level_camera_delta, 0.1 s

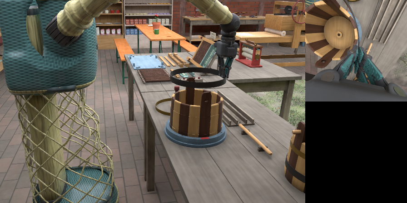R 336 366 1317, -2 100 -1, 98 3 19, 4. Base. Camera 666, 0 36 93, 100 -1 0

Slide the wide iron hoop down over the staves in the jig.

R500503501500501501497 B500500500
